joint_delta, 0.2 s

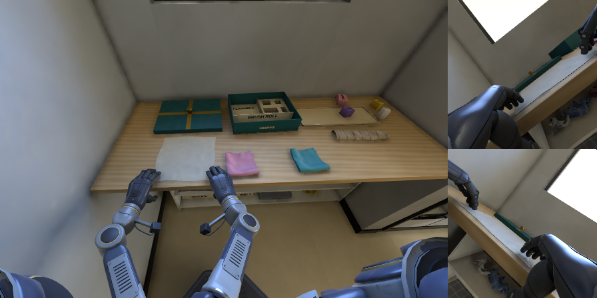R joints -97 66 134 103 52 -48 -121, 459 22 832, 60 22 -77, 72 26 64, 73, tips 15 3 124, 21 91 126, 4 91 125, -12 92 122, -27 91 108. L joints 54 -21 -20 108 66 -44 -78, 462 245 828, 64 -9 -76, -76 10 -64, 79, tips 15 0 125, 21 -94 125, 4 -94 126, -13 -94 121, -28 -95 107. Torso joints 554. Base. Camera 111 -3 1414, 67 -4 -74, -5 -100 0

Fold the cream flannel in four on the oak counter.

R497495506491516507489501t500500500i500500500m500500500r500500500l500502500 L499499501495505502493499t500500500i500500500m500500500r500500500l500500499 B500500500
